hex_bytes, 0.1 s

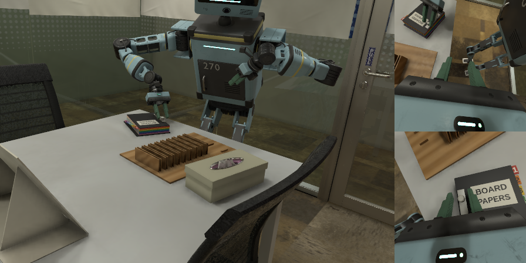R -130 510 1587, 32 72 -62, -89 1 -45, 34. L 194 315 1559, -52 71 47, 68 1 74, 39. Base. Camera 576, 2 34 94, 100 -7 0

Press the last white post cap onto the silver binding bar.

800800800800800800B11800800800800800800A5A800800800
